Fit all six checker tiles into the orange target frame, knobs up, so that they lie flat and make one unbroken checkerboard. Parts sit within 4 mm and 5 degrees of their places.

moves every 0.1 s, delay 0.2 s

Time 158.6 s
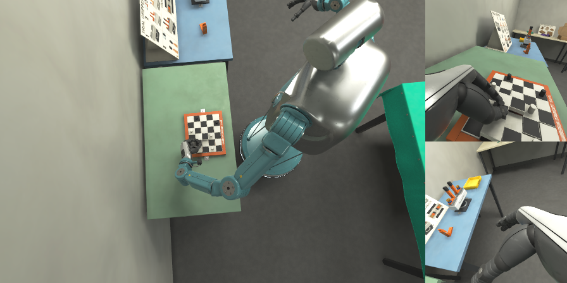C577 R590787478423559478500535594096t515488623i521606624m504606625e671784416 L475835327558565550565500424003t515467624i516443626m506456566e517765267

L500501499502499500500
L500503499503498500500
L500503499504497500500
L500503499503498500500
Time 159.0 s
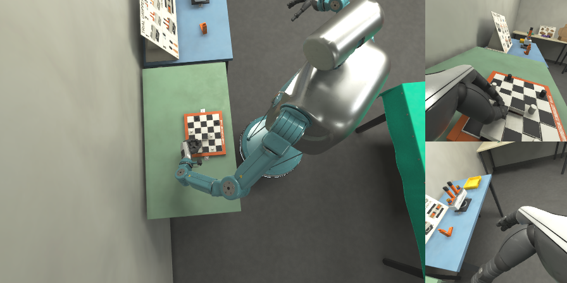C577 R590787478423559478500535594096t515488623i521606624m504606625e671784416 L475835327557564551566502425003t515467624i516443626m506456566e517765267

L500504499502499500500
L500504500
L500505501
L500505501
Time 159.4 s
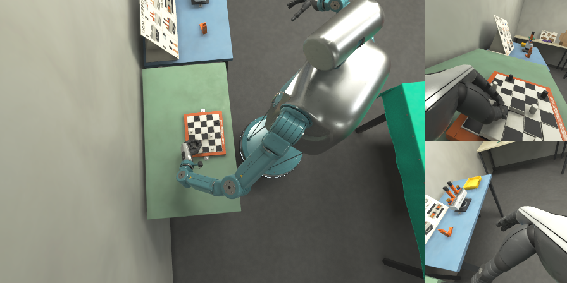C577 R590787478423559478500535594096t515488623i521606624m504606625e671784416 L475837326556562555568504427003t515467624i516443626m506456566e518768268

L500505500
L500504500
hold
L500501500
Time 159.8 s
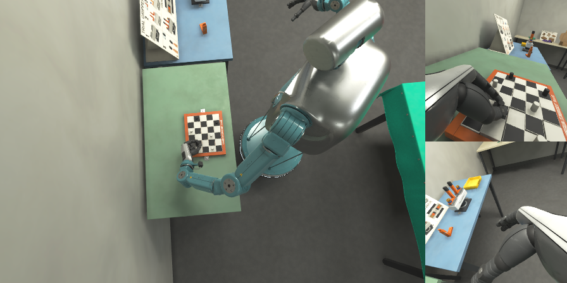C577 R590787478423559478500535594096t515488623i521606624m504606625e671784416 L475839327556562555568504427003t515467624i516443626m506456566e518769270

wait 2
Lt500498500i500502499
Lt500501500i500501500
Li500499500
Lt500502500i500498500
Lt500502500i500497500
Lt500503500i499497500
L500499500t500508500i499490500m500500502
Lt500509500i499488500m500501505
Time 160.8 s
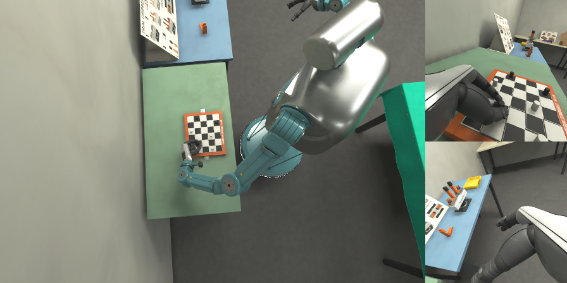C577 R590787478423559478500535594096t515488623i521606624m504606625e671784416 L475839327556562555568504427007t515470624i516441626m506456567e518769271

Lt500506500
Lt500502500m500500505
L501499499m500500502
L501494496m500500502
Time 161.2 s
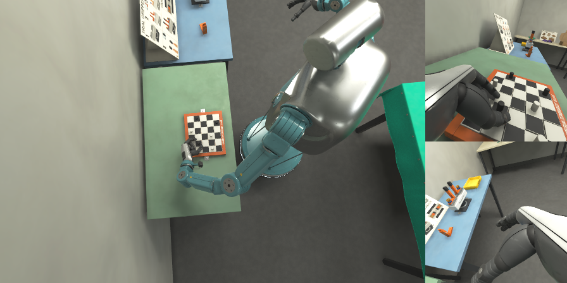C577 R590787478423559478500535594096t515488623i521606624m504606625e671784416 L475839327556562555568504427020t515478624i515429626m506457571e518769271

L502488490
L505481479
L509475469
L511468463
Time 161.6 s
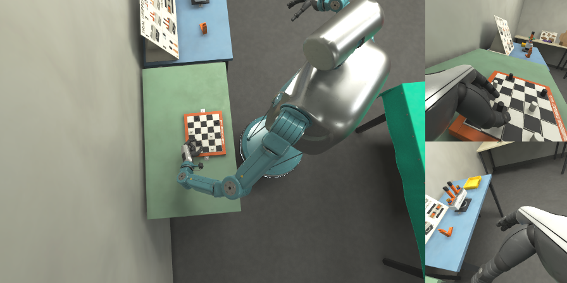C577 R590787478423559478500535594096t515488623i521606624m504606625e671784416 L476836324556562555568504427020t515478624i515428626m506457573e519767268

L512465461e511463469
L512464460e510461473
L511465460
L511469460
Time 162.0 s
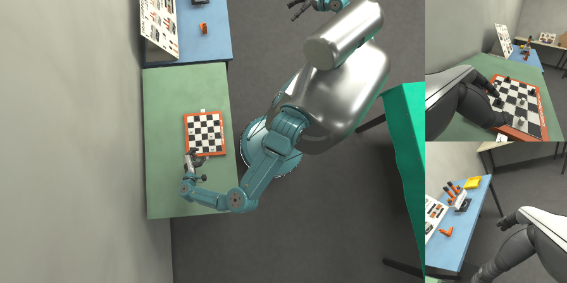C577 R590787478423559478500535594096t515488623i521606624m504606625e671784416 L480822308555563555568504427020t515478624i515428626m506457573e523754255

L511473461e510474487
L511479463e518490489
L510486467e520502492
L507493476e515506496
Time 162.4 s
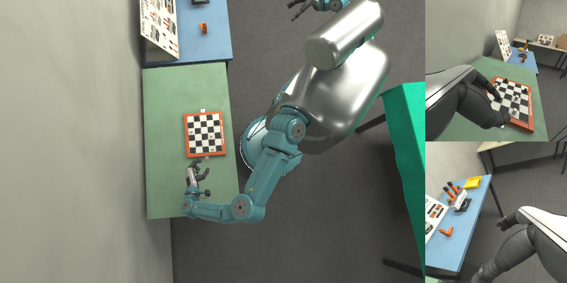C577 R590787478423559478500535594096t515488623i521606624m504606625e671784416 L485810292555563555568504427020t515478624i515428626m506457573e526739247

L504497487e508505498
hold
hold
L500499500
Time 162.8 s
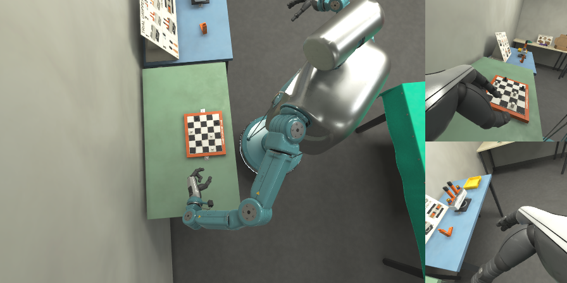C577 R590787478423559478500535594096t515488623i521606624m504606625e671784416 L487807283555562555568505427020t515478624i515428626m506457573e532740244

hold
hold
hold
hold
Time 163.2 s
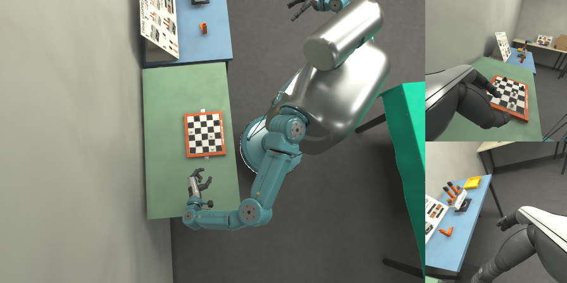C577 R590787478423559478500535594096t515488623i521606624m504606625e671784416 L487807283556562555568504427020t515478624i515428626m506457573e532740244

hold
hold
hold
hold
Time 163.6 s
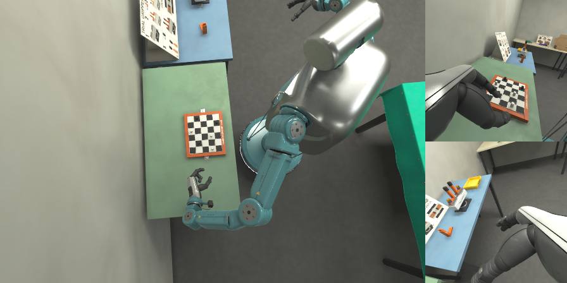C577 R590787478423559478500535594096t515488623i521606624m504606625e671784416 L487807283556562555568504427020t515478624i515428626m506457573e532740244

done
